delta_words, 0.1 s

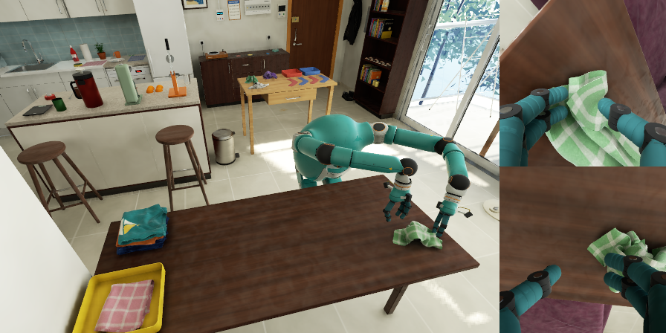R 578 824 763, 2 99 -14, 93 4 37, 46, tips 0 -32 145, 12 31 147, -12 31 146. L 786 919 746, -33 83 -45, -49 -55 -67, 32, tips 0 25 145, 12 -24 147, -12 -24 147. Base. Camera 959, -3 58 82, 100 5 0

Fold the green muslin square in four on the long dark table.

R open 1t500500500i500500500m500500500 L left 5 up 5 near 7 tipaway 0 close 1t500500500i500500500m500500500 B500500500
